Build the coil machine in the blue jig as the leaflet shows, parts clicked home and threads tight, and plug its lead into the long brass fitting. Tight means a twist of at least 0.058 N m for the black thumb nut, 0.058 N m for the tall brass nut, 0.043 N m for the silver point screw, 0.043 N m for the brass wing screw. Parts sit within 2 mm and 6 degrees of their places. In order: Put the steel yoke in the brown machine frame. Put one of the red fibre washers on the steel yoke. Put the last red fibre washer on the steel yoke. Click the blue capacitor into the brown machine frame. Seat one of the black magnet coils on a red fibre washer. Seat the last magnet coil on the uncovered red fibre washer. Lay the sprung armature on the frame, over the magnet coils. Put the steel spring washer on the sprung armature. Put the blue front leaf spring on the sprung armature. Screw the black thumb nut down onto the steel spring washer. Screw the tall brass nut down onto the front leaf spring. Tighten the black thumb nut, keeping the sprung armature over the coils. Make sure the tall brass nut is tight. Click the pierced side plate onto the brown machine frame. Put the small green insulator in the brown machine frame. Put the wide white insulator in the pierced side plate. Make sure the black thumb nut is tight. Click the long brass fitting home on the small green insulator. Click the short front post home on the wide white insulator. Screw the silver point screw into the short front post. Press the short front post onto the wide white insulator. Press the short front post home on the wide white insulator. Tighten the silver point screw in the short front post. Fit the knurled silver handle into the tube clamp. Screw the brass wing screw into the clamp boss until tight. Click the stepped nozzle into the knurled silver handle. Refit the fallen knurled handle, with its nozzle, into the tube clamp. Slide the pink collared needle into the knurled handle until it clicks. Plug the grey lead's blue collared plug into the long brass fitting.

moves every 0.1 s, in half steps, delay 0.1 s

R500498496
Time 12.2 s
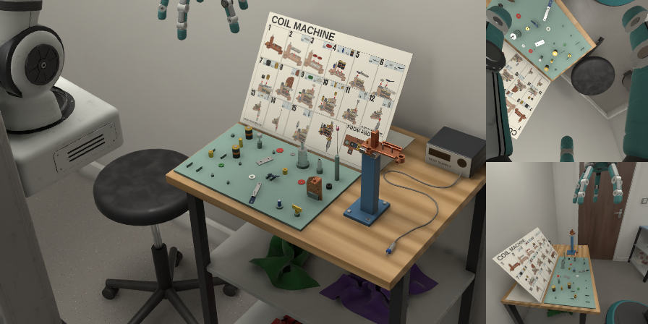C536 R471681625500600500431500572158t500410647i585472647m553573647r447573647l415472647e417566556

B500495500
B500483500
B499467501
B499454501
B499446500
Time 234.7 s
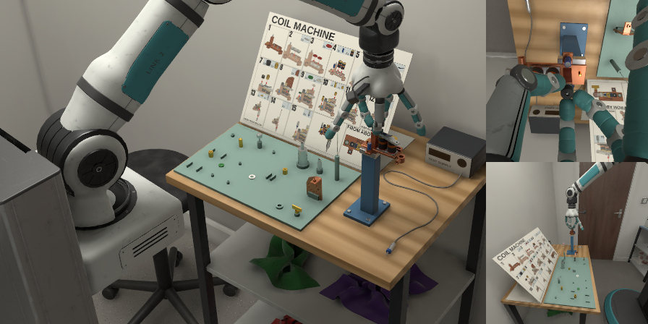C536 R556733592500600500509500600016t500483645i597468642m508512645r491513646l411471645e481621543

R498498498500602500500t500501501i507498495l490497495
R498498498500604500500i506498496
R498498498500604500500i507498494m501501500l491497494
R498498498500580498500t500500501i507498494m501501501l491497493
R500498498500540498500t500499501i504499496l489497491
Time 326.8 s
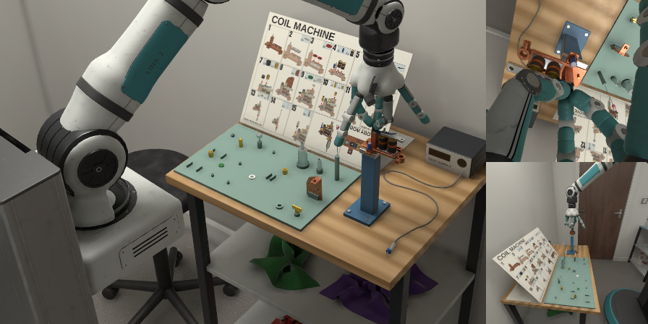C536 R556732592500600500468500595006t500490642i600468640m507509643r492509643l401468641e480621543

R500498498t500493503i508497493r496506503l494498495
Rr498502501l494498495
hold
Rt500501500
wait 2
R500498498500494500500
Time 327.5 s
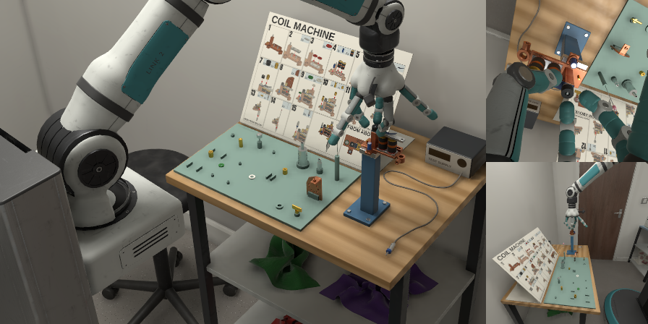C536 R556733592500600500468500595028t500478647i612463629m513518646r487518647l388464630e481621543

R498498498500486500500
hold
hold
R500498498
hold
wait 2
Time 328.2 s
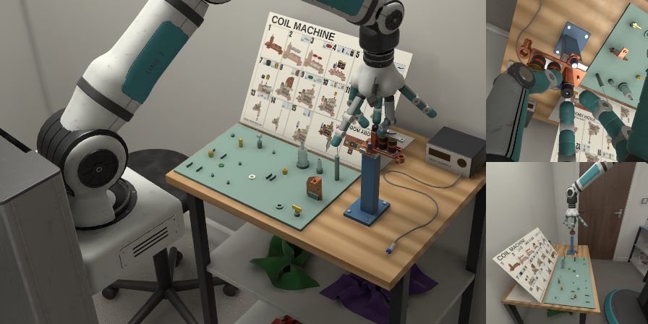C536 R556733592500600500463500593028t500478647i612463629m513518646r487518647l388464630e481621543

hold
R498498498500496500500
R498498498500494500500
hold
R500498498500498500500
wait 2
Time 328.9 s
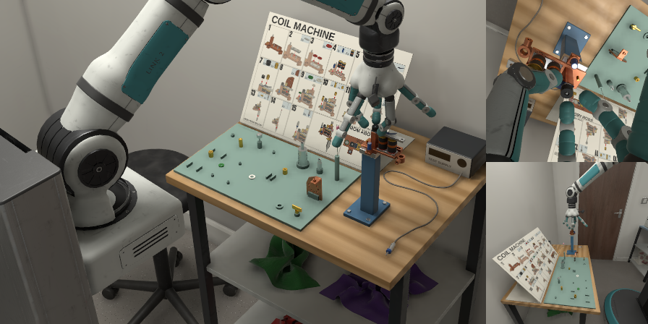C536 R556732592500600500460500591028t500478647i612463629m513518646r487518647l388464630e481621543

hold
R498498498502496500500
R498498498502492500500
hold
hold
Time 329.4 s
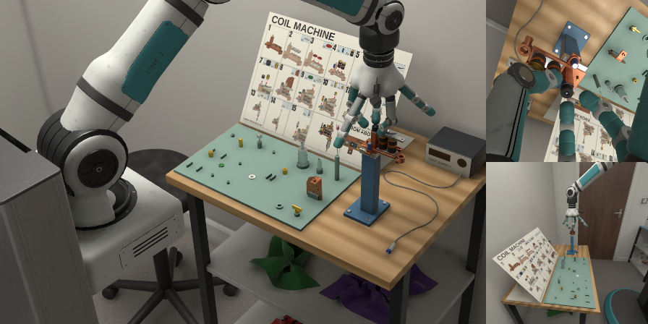C536 R556732592500600501456499590028t500478647i612463629m513518646r487518647l388464630e481621543

R500498498500496500500
R500498498500492500500
hold
hold
R500498498500532498500
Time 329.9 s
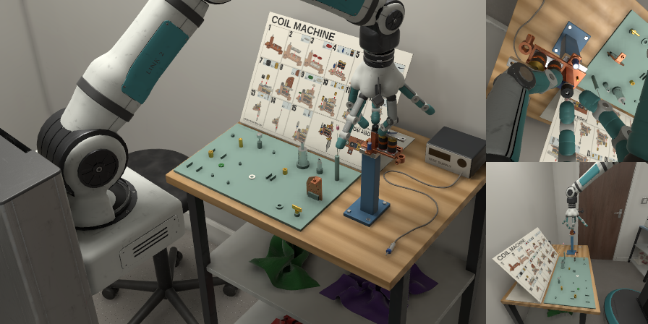C536 R556732592500600500453500588028t500478647i612463629m513518646r487518647l388464630e481621543

R500498498500564498500
R498498498500578500500
R498500498500578502500
R498502498500578500500
R498502498500574500500
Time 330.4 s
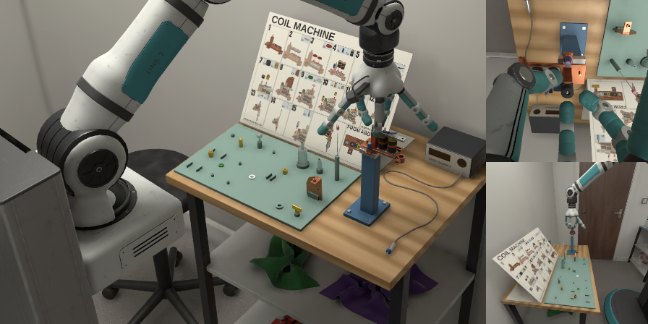C536 R556733592500600500518500598028t500478647i612463629m513518646r487518647l388464630e481621543

R498500498500546500500
R500500498500516500500
hold
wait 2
Rt500504500m498497500r502497500
Rt500506500m497496500r503496500
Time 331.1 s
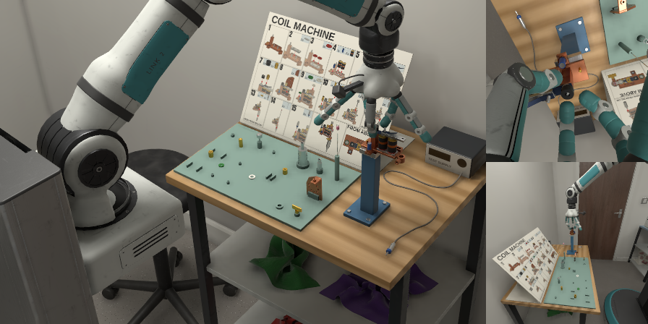C536 R556733592500600500537500593028t500478647i612463629m513518646r487518647l388464630e481621543

Rt500506500r503496500
Rt500506500m497496500r503496500
Rt500506500m497496500r503496500
Rt500506500m497496500r503495500
Rt500501499m497496500r504495500
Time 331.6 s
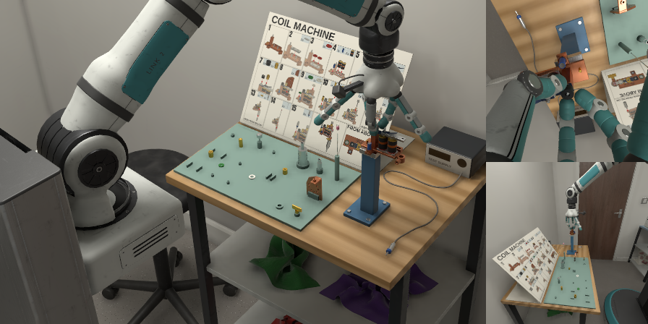C536 R556733592500600500537500593014t500486647i612463629m509513647r491513647l388464630e481621543

R498498498r501499500
Rt500514492i498501502m494491494r507491493l501500500
Rt500525484i494502505m489484487r512484486l503501502
Rt500532476m485479480r516478479l505502505
Rt500530477i494502505m485479481r516478480l505502504
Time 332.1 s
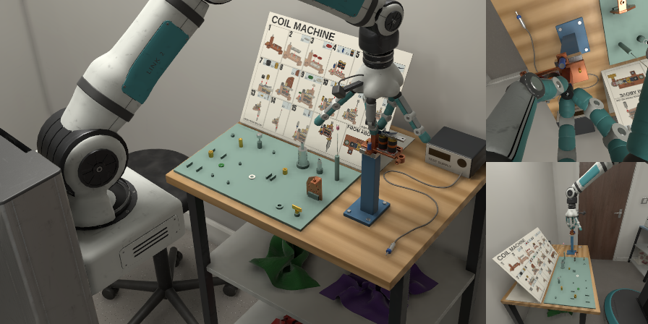C536 R556733592500600500537500593008t500489646i609465632m508510646r493510647l393465634e481621543

Rt500529478i494502505l504502503
Ri494502505r515478481l504501503
Ri494502504m483481482l506502504
Ri494502504
Ri494502504
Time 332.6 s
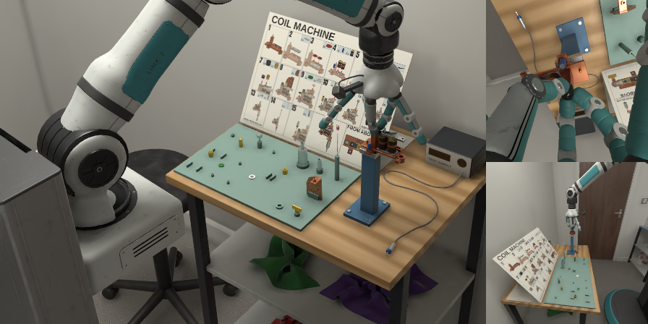C536 R556733592500600500537500593007t500490646i600467639m508509646r493510646l400468640e481621543

Rt500528479i493502504l504501502
hold
R498494500m482481482l504501502
Ri497501501l504501502
hold
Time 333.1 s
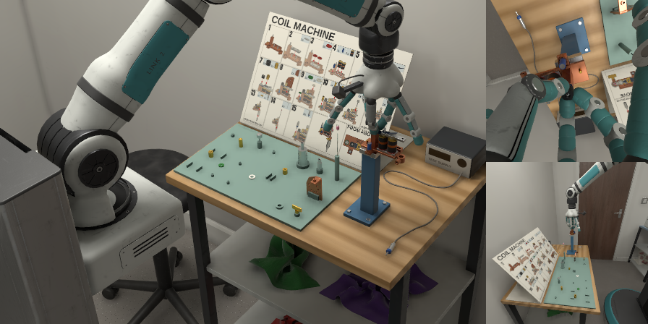C536 R556733592500600500537500593007t500490646i593470643m508509646r493510646l406469643e481621543

Ri497501501l503501502
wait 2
R500492500
R500490500l499500499
hold
R498490500
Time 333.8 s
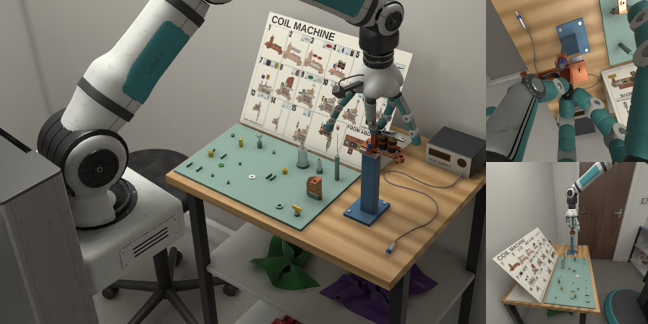C536 R556733592500600500537500593007t500490646i590471645m508509646r493510646l409470645e481621543

Rl502500500
hold
hold
R500486500
R500484500
Rm482481482r516478481
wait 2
